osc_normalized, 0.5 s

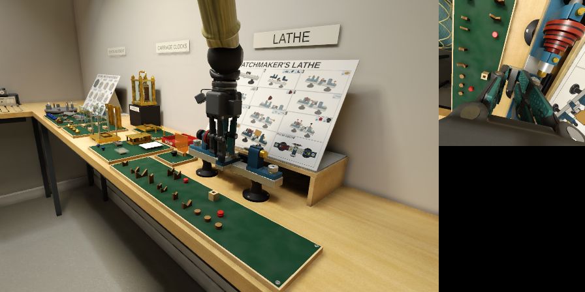R 797 -105 109, 0 0 -100, 100 -8 0, 22. Base. Camera 312 -523 305, 72 63 -29, 67 -74 3

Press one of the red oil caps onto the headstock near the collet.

[-0.088, 0.083, 0.120, 0.000, 0.000, 0.000, 0.55, 0.000, 0.000, 0.000]
